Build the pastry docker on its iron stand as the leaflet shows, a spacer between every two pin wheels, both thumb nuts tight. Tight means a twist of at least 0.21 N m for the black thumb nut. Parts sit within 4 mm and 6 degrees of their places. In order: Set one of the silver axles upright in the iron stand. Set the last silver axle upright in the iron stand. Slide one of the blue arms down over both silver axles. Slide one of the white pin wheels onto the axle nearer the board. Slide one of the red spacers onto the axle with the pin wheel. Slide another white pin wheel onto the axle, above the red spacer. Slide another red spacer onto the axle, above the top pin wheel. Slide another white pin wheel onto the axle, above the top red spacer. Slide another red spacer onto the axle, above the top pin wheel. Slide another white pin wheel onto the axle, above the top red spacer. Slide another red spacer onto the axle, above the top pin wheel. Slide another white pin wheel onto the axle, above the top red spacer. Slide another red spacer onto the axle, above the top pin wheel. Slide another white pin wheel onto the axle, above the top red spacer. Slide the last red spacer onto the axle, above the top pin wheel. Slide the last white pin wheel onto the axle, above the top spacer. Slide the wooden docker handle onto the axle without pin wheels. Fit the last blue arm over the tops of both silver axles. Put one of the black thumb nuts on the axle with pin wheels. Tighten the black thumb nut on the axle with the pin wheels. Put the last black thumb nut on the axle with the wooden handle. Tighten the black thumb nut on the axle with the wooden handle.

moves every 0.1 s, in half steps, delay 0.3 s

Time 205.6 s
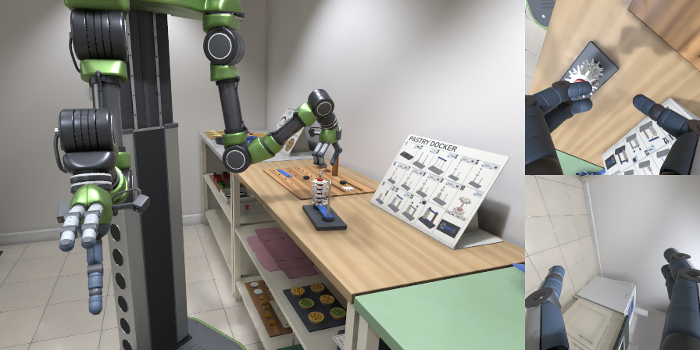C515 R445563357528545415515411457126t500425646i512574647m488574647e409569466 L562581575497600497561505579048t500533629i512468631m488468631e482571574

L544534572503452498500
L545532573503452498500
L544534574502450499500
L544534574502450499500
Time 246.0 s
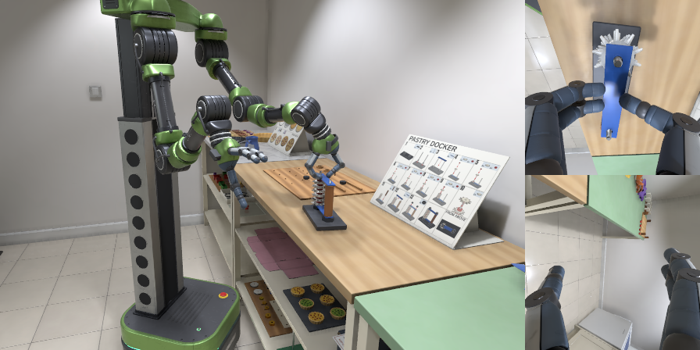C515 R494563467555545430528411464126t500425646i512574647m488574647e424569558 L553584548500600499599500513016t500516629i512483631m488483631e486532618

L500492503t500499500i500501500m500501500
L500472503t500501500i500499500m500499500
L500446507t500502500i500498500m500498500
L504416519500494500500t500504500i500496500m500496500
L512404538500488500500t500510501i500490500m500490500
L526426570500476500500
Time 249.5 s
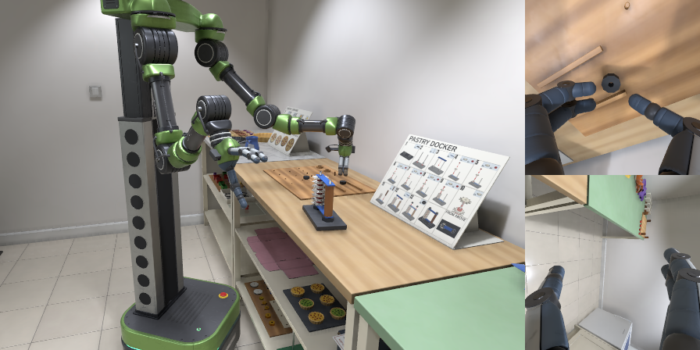C515 R494563467555545430528411465126t500425646i512574647m488574647e424569558 L592607646500600500527500596038t500528629i512473631m488473631e506544659

L497538500
L498536501
L498528501
hold
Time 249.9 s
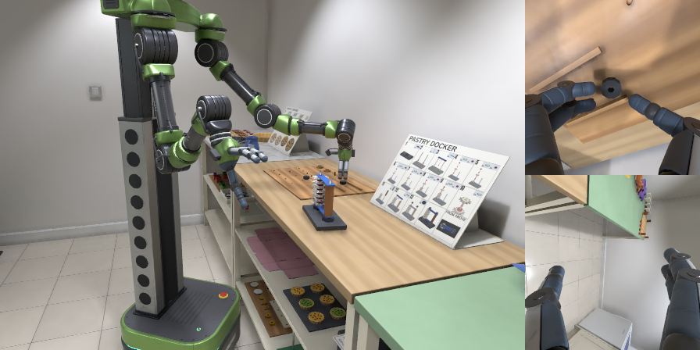C515 R494563467555545430528411465126t500425646i512574647m488574647e424569558 L592612645500600500527500596038t500528629i512473631m488473631e507543658

hold
hold
hold
Lt500496500i500504500m500505500
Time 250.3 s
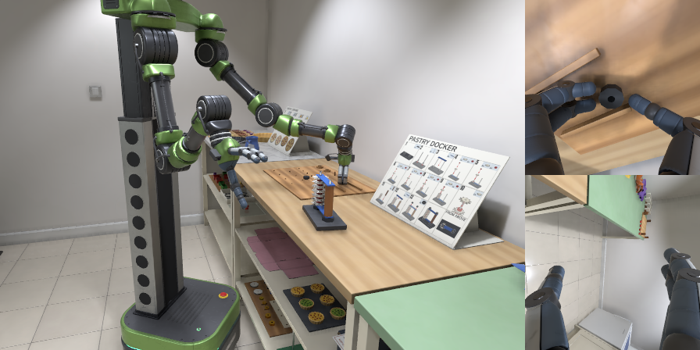C515 R494563467555545430528411465126t500425646i512574647m488574647e424569558 L592617645500600500527500596038t500528629i512473631m488473631e508542658

Lt500495500i500505500
Lt500495500i500505500m500506500
Lt500495500i500505500m500506500
Lt500495500i500505500m500506500
Lt500495500i500505500m500506500
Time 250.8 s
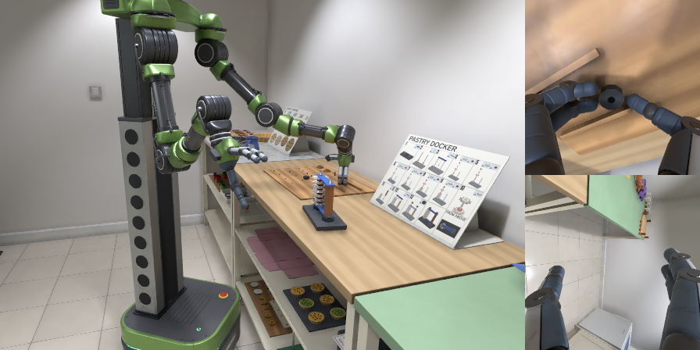C515 R494563467555545430528411465126t500425646i512574647m488574647e424569558 L592617645500600500527500596030t500524629i512476631m488477631e508542658

Lt500499500i500501500m500501500
Lt500498499i500501499m500502499
Lt500496497i500503498m500503498
hold
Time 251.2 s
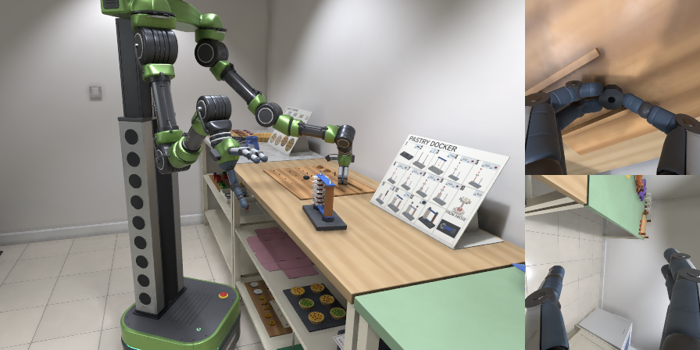C515 R494563467555545430528411465126t500425646i512574647m488574647e424569558 L592617645500600500527500596022t500520630i512480631m488482632e508542658

Lt500495498i500504498m500504498
L498488501
L496476501
L489456498500502500500
L476444490500504500500
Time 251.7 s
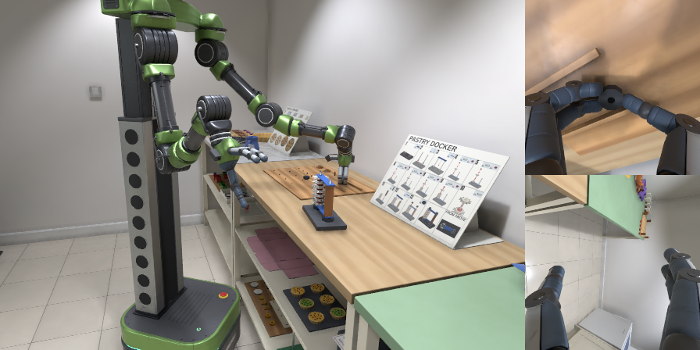C515 R494563467555545430528411465126t500425646i512574647m488574647e424569558 L592617645500600500527500596021t500519629i512481631m488482631e508542658

L444448474500510500500
L411462455500516500500
L388476443500522500500
L377484438500524500500
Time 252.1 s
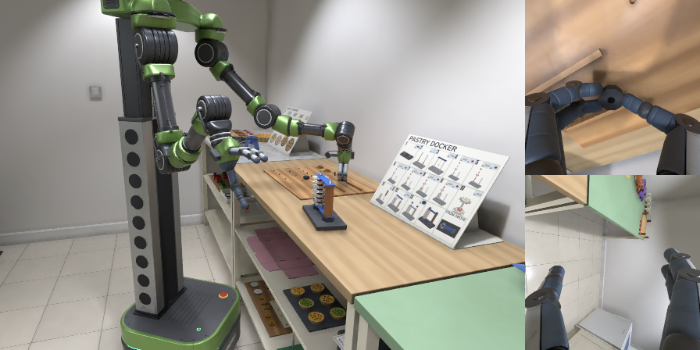C515 R494563467555545430528411465126t500425646i512574647m488574647e424569558 L590611644500600500528500596021t500519629i512481631m488482631e503546658

L373488436500524500500
L374490435501524502500
L376490437501524502500
L384492441501522502500
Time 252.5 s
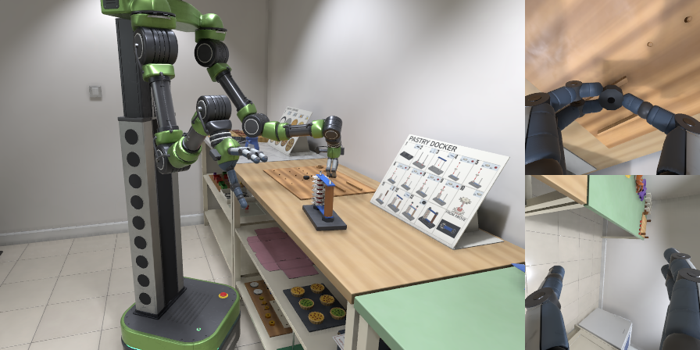C515 R494563467555545430528411465126t500425646i512574647m488574647e424569558 L574607636501600500539500592021t500519629i512481631m488482631e487558659

L405502453498518501500
L431510466498514501500
L459512480
hold
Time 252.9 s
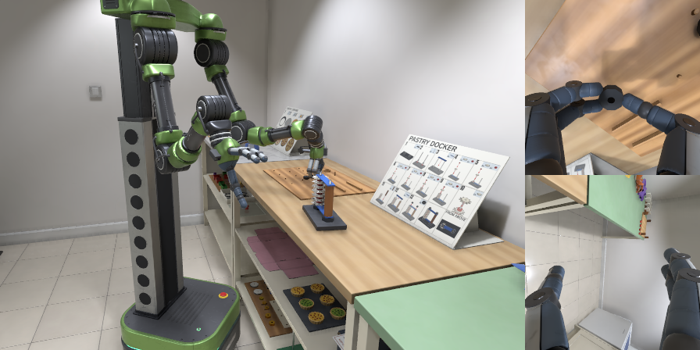C515 R494563467555545430528411464126t500425646i512574647m488574647e424569558 L553605625501600501551499586021t500519629i512481631m488482631e474564659

hold
hold
hold
hold
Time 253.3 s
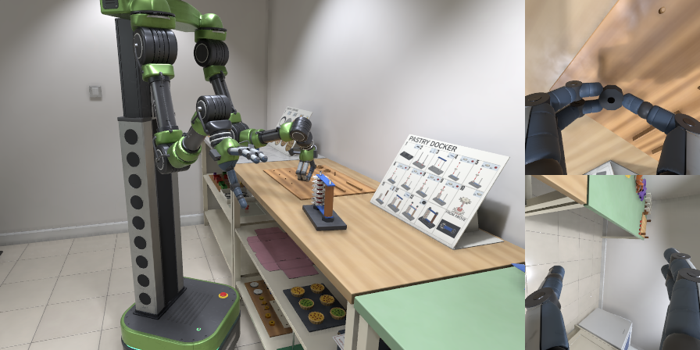C515 R494563467555545430528411464126t500425646i512574647m488574647e424569558 L548607622500600500554500584021t500519629i512481631m488482631e471565660

R498490501e502492499 L498492504e502492499
R500478503e502480499 L500480503e502480499
R500462503e502464499 L500464503e502464499
R498446504e503452498 L498448501e503452498
R497432502e505444494 L497434502e503444498
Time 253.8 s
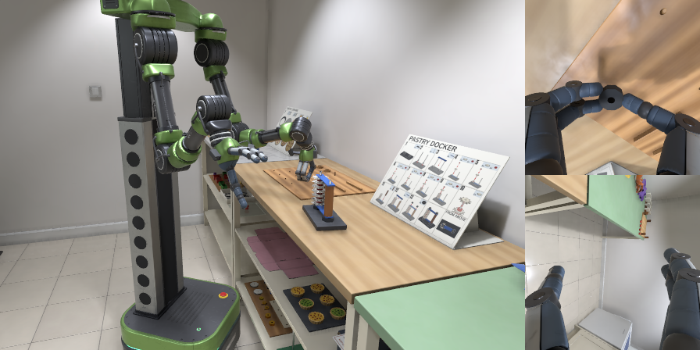C515 R494562467555545430528411465126t500425646i512574647m488574647e424568558 L548606622500600500554500584021t500519629i512481631m488482631e471564660

R497430502e505442494 L497430502e503442498
R498436501e502442496 L500436503e503442498
R500442503e502442499 L500442503e503442498
R500444503e500442500 L500444503e502442499
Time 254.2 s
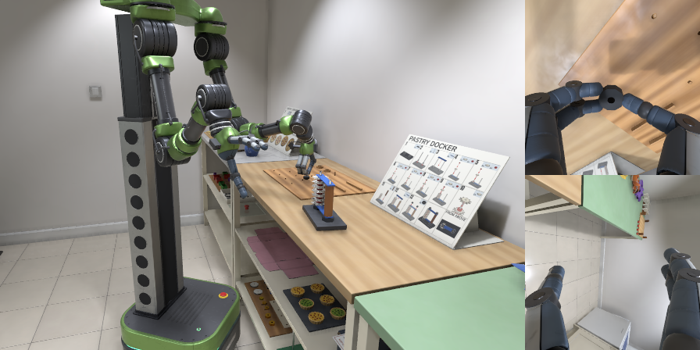C515 R494553467555545430528411465126t500425646i512574647m488574647e425560557 L548597622500600500554500584021t500519629i512481631m488482631e471556660

R500438503e502442499 L498440501e502442499
R498442504e500442500 L498442501e502442499
R498440504e502442499 L498440501e502442499
R497440502e502442499 L500442503e502442499
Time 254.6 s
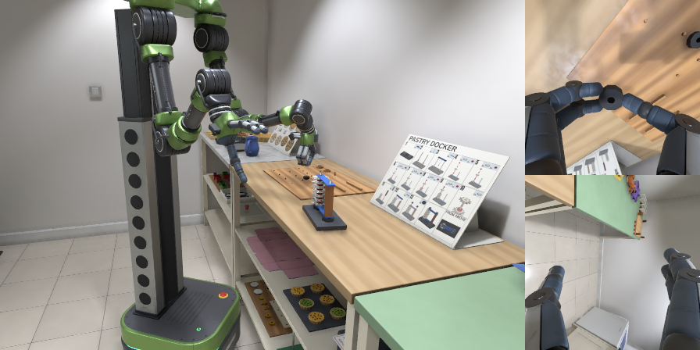C515 R494543467555545430528411464126t500425646i512574647m488574647e425551557 L548587622500600500554500584021t500519629i512481631m488482631e471547660

R498440501e502442499 L500442503e502442499
R498440501e502442499 L500442503e502442499
R500444503e500442500 L500444503e502442499
R498450504e498444504 L497452502e500442500
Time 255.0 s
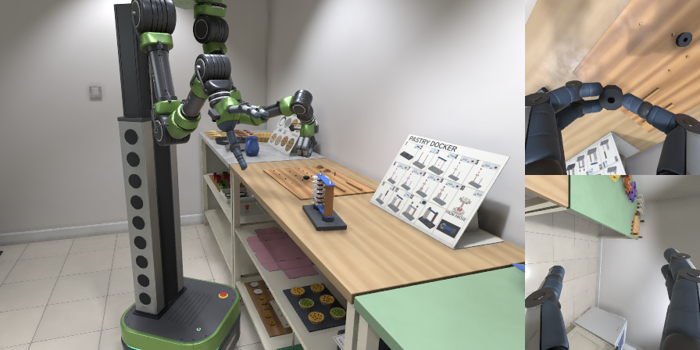C515 R494535467555545430528411464126t500425646i512574647m488574647e425542557 L548579622500600500554500584021t500519629i512481631m488482631e471538660

R498464504e496454505 L497464502e500452500
hold
hold
hold
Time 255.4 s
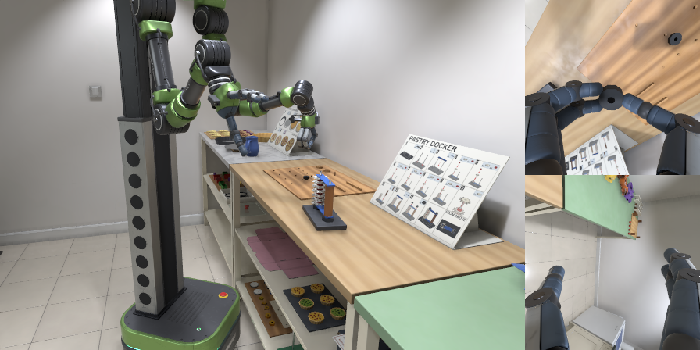C515 R494527467555545430528411464126t500425646i512574647m488574647e424534557 L548571622500600500554500584021t500519629i512481631m488482631e471530660

hold
B502498498
L500498503 B508490491
B517478480
B525465469
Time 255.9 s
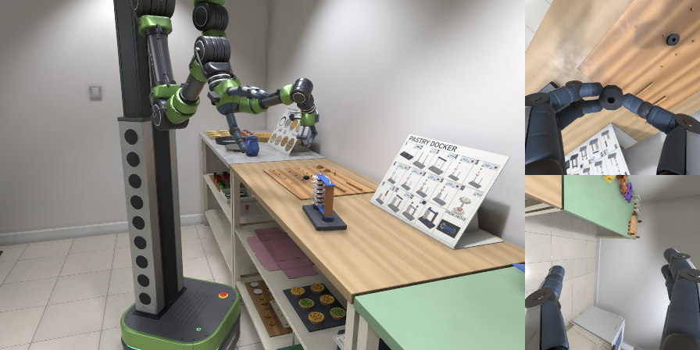C515 R494526467555545430528411464126t500425646i512574647m488574647e424532557 L548570622500600500554500584021t500519629i512481631m488482631e471528660

B531457461
B534452457
B533454458
B529460464
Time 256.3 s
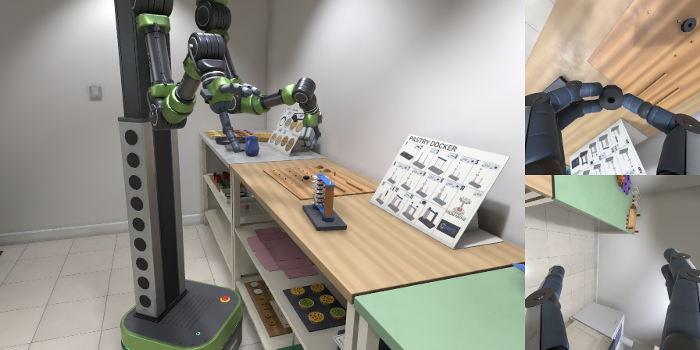C515 R485525448549545425525411463126t500425646i512574647m488574647e423532542 L551570597500600499561500580021t500519629i512481631m488482631e478528640

B521472473
B511485485
hold
hold
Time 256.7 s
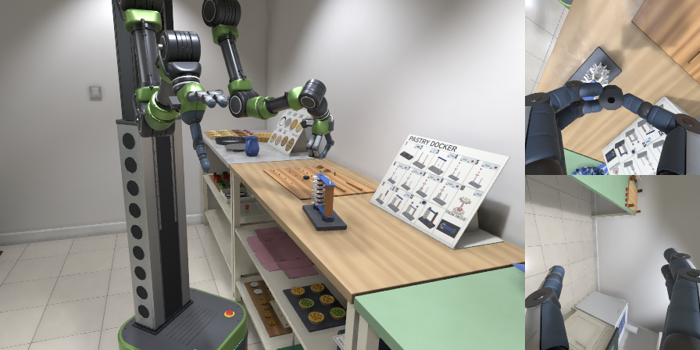C515 R472528417541546421521411459126t500425646i512574647m488574647e419532522 L553570559500600501569499573021t500519629i512481631m488482631e484528613

hold
hold
hold
hold
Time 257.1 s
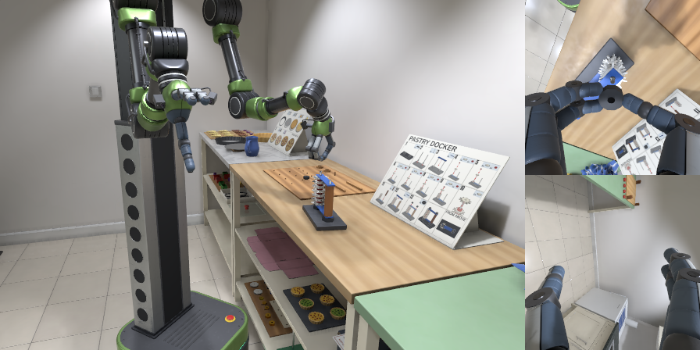C515 R470525419541545420521411460126t500425646i512574647m488574647e418532521 L552570561500600500569500572021t500519629i512481631m488482631e484528612

hold
hold
hold
hold
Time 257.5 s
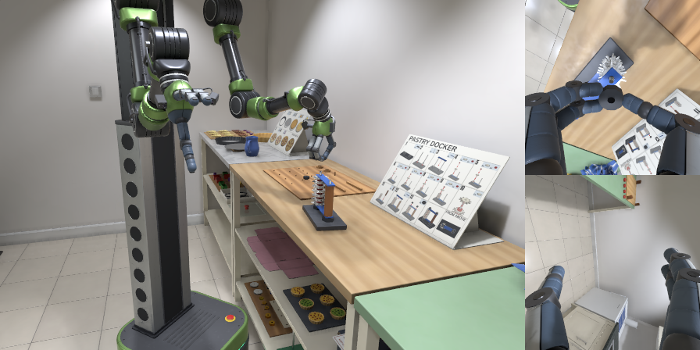C515 R470527417541546421521411460126t500425646i512574647m488574647e419532520 L553570558500600500569500572021t500519629i512481631m488482631e484528611

hold
hold
hold
L498502501500494500500
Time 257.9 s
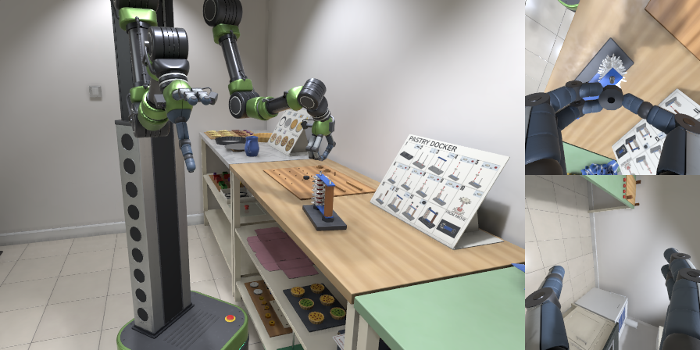C515 R470526418541545421521411460126t500425646i512574647m488574647e419532520 L552570560500600500569500572021t500519629i512481631m488482631e484528611

L498506504500486500500
L498512504500474500500
L498516504500466500500
L500520503500462500500
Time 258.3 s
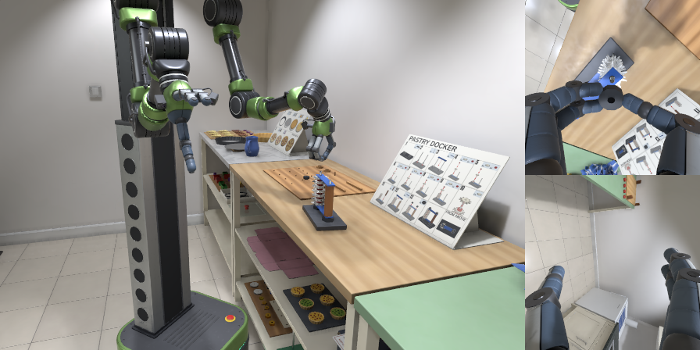C515 R470526417541545421521411460126t500425646i512574647m488574647e419532520 L552571559500600500567500574021t500519629i512481631m488482631e484528611

L500524503500460500500
L498528504500464500500
L498528504500470500500
L498520504
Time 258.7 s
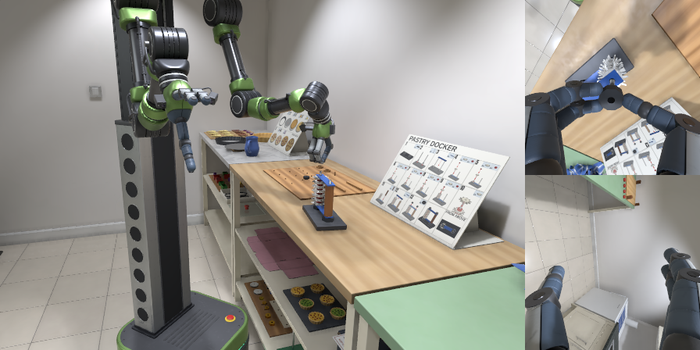C515 R470526418541545421521411460126t500425646i512574647m488574647e419532520 L552574559500600500552500585021t500519629i512481631m488482631e486527609

hold
hold
hold
hold
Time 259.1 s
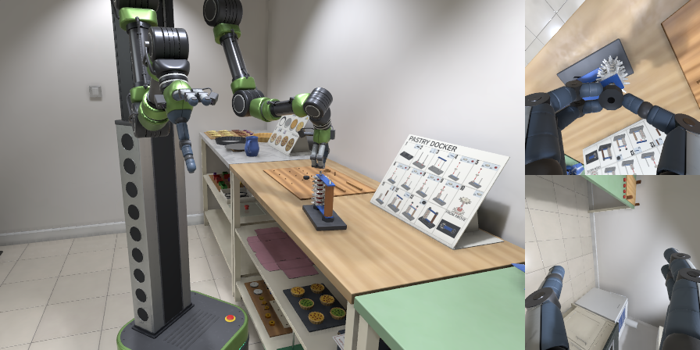C515 R470526418541545421521411460126t500425646i512574647m488574647e419532520 L552577559500600500541500591021t500519629i512481631m488482631e487526608

L500500503
L500504503
L500508503
L500510503
L500510503
L500510503
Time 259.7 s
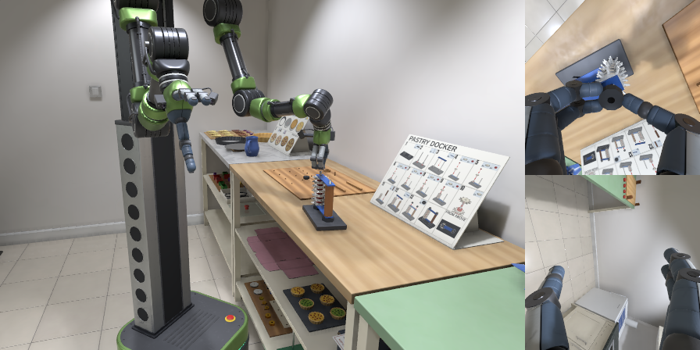C515 R470526418541545421521411460126t500425646i512574647m488574647e419532520 L552578559500600500540500591021t500519629i512481631m488482631e488526608

L498510501
L498510501
L498512501
L500512503
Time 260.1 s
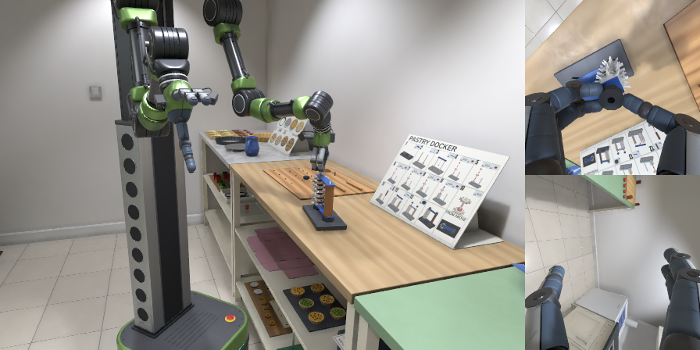C515 R470526418541545421521411460126t500425646i512574647m488574647e419532520 L552580559500600500540500591021t500519629i512481631m488482631e488526608

L500510503
hold
L500498503
hold
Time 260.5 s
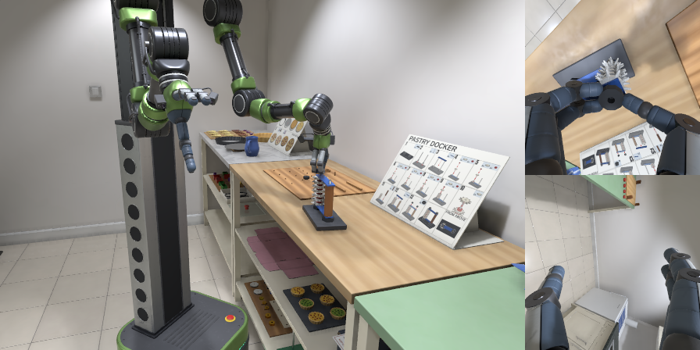C515 R470526418541545421521411460126t500425646i512574647m488574647e419532520 L552582559500600500540500591020t500519629i512481630m488482631e488526608

hold
hold
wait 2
L498500504498544501500
L498500504498590501500t500494497i500506498m500505498
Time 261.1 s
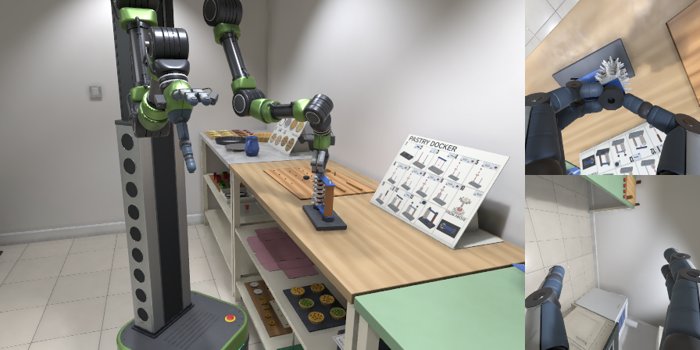C515 R470526418541545421521411460126t500425646i512574647m488574647e419532520 L552582559500600500540500591020t500519629i512481630m488482631e488526608

L498500504500630500500t500492496i500507497m500506497
L498500504500646500500m500507497
L498498504499652498500
L498498504499654498500
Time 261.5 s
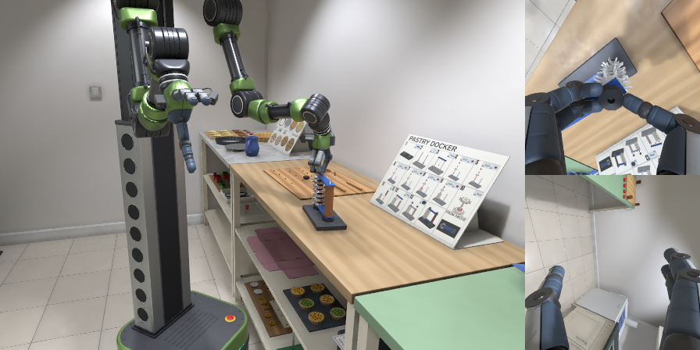C515 R470526418541545421521411460126t500425646i512574647m488574647e419532520 L552582559499600500576501565019t500519629i512481630m488483630e484528612

L501498504498654497500
L502498503498646497500
L502498503496606495500
L501496502496562495500
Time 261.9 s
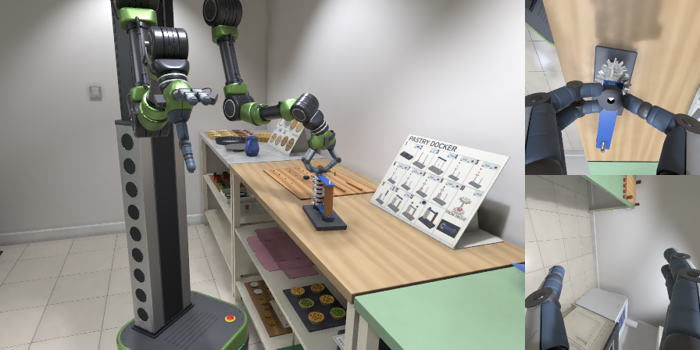C515 R470526418541545421521411460126t500425646i512574647m488574647e419532520 L552582559498600501600502498019t500518628i512481630m488483630e476532622

L501498502
hold
hold
hold
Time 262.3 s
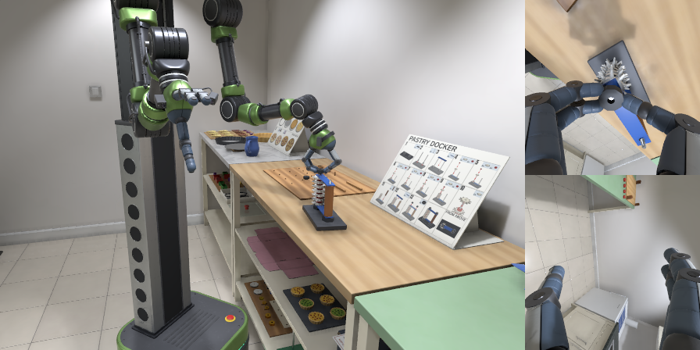C515 R470526418541545421521411460126t500425646i512574647m488574647e419532520 L552582559500600501588500453019t500519628i512481630m488483630e473533626

hold
L497498502498494501500t500496499i500503499m500503499
L497496502498484501500t500500499i500501500m500501500
L497498502500446503500t500501500i500498500m500499500
L497498502501406502500t500502500i500497500m500497500
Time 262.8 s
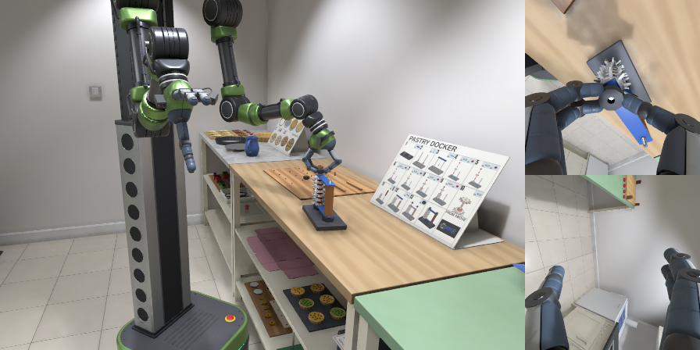C515 R470526418541545421521411460126t500425646i512574647m488574647e419532520 L552582559500600500588500453020t500519629i512481630m488483630e473533627

L498498501500374500500t500503500i500497500m500497500
L498498501502358499500
L503498500500352497500
L501498502502350499500
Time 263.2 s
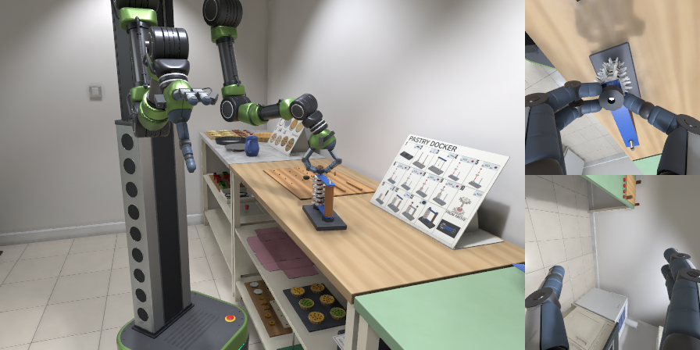C515 R470526418541545421521411460126t500425646i512574647m488574647e419532520 L552582560498600500600502500026t500522629i512478631m488480631e475533624

L501498502502352499500
L501496502502358499500
L500496503503396500500
L500496503503440500500
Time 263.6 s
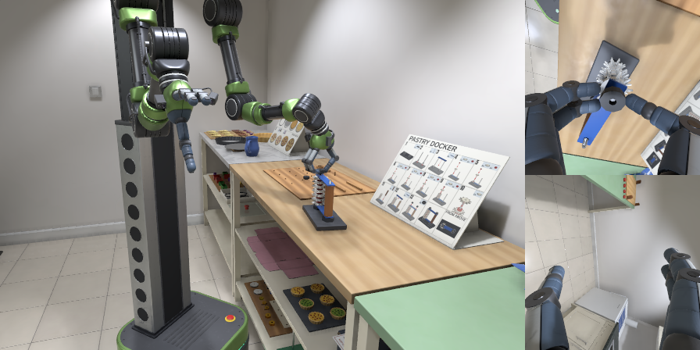C515 R470526418541545421521411460126t500425646i512574647m488574647e419532520 L552582559499600499569501572028t500523629i512478631m488479631e482529614

hold
Lm500498500
hold
hold
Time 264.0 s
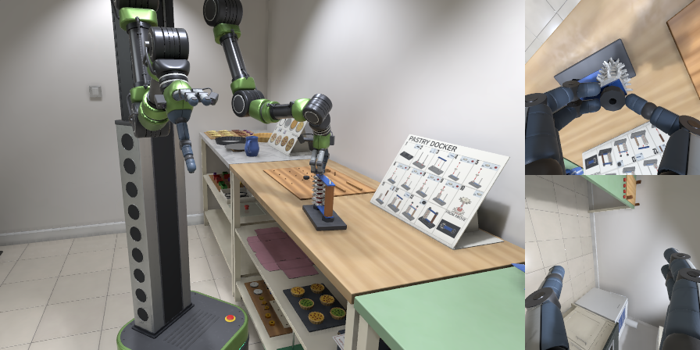C515 R470526418541545421521411460126t500425646i512574647m488574647e419532520 L552582559500600500540500592028t500523629i512478631m488479631e487526608

L500500503500546500500t500496501i500505500m500505500
L500500503500592500500
L500500503500632500500t500495500i500505500m500505500
L498498504499646498500t500501500i500505500m500500499
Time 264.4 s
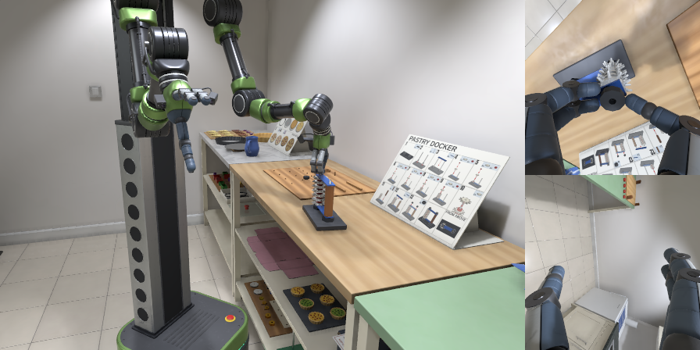C515 R470526418541545421521411460126t500425646i512574647m488574647e419532520 L552582559500600500543500590027t500523629i512479631m488478631e487526609

L498498504499652498500t500499499i500501500m500501499
L499498506499652498500t500495497i500502498m500504498
L501498504498652497500t500491496i500503498m500506498
L501498502498644497500t500490495i500505497m500507497
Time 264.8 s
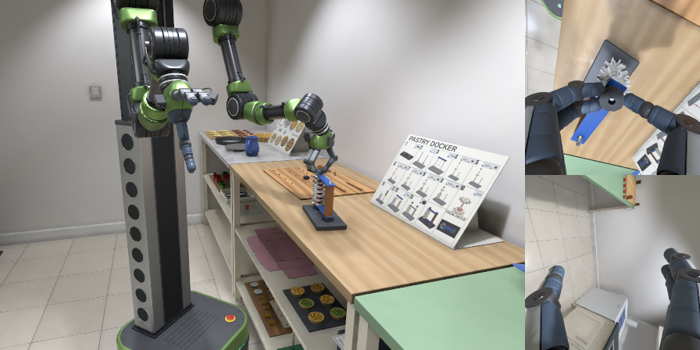C515 R470526418541545421521411460126t500425646i512574647m488574647e419532520 L552582559498600500593502538022t500522630i512483631m488481631e479531617

L503496500496606495500
L503496500496562495500t500492496m500508497
Lt500494497i500504498m500507497
Lt500495498i500503499m500506498
